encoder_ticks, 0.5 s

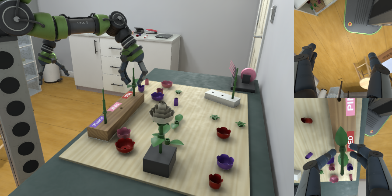R joints 5 -30 119 -34 -67 -118, 302 -296 963, 0 0 -100, -52 86 0, 33, tips 0 -26 146, 12 24 147, -12 24 147. L joints -1 -39 108 0 -100 1, 140 220 868, 15 0 -99, -99 0 -15, 126, tips 0 75 145, 12 -74 147, -12 -74 147. Torso joints 831. Base. Camera -239 -1040 1308, 58 70 -42, 77 -64 0
2101,1704,3405,1656,1287,703,33,0,-26,146,12,24,147,-12,24,147,2040,1600,3278,2050,911,2057,126,0,75,145,12,-74,147,-12,-74,147,831,0,0,2048

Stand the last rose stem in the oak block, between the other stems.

2155,1760,3548,1710,1145,546,20,0,-20,146,12,18,147,-12,18,147,2040,1600,3278,2051,910,2057,126,0,75,145,12,-74,147,-12,-74,147,831,0,0,2048
